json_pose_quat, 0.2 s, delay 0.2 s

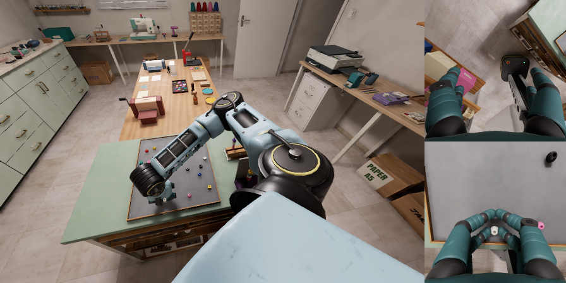R 406 -172 45, 20 -17 -97, -65 -76 0, 0, tips 19 -6 130, 19 7 130, -19 12 131, -19 -15 131. L 403 320 358, 0 0 -100, 0 -100 0, 112, tips 19 66 131, 19 -66 131, -19 -66 131, -19 66 131. Base. Head -54 46. Camera 101 -65 620, 40 -57 -72, -81 -58 0
{"right": {"position": [0.406, -0.172, 0.045], "rotation": [0.044, 0.929, -0.345, 0.123], "gripper": 0.000, "thumb": [0.019, -0.006, 0.130], "index": [0.019, 0.007, 0.130], "middle": [-0.019, 0.012, 0.131], "ring": [-0.019, -0.015, 0.131]}, "left": {"position": [0.403, 0.320, 0.358], "rotation": [0.000, 1.000, 0.000, -0.001], "gripper": 0.112, "thumb": [0.019, 0.066, 0.131], "index": [0.019, -0.066, 0.131], "middle": [-0.019, -0.066, 0.131], "ring": [-0.019, 0.066, 0.131]}, "base": [0.000, 0.000, 0.000], "head": [-0.950, 0.801]}

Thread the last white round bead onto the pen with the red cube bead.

{"right": {"position": [0.382, -0.256, 0.094], "rotation": [0.045, 0.929, -0.345, 0.123], "thumb": [0.019, -0.004, 0.130], "index": [0.019, 0.004, 0.129], "middle": [-0.019, 0.006, 0.129], "ring": [-0.019, -0.010, 0.129]}, "left": {"position": [0.402, 0.319, 0.359]}}
